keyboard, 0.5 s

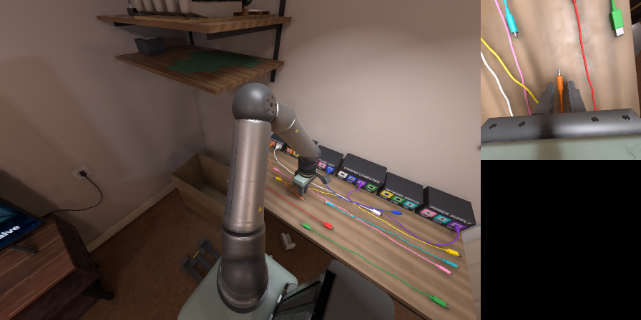R 293 634 432, 11 99 -13, -76 0 -65, 21. Base. Camera 684, 0 70 72, 100 0 0

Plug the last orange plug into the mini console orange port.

> f33 w2 e1
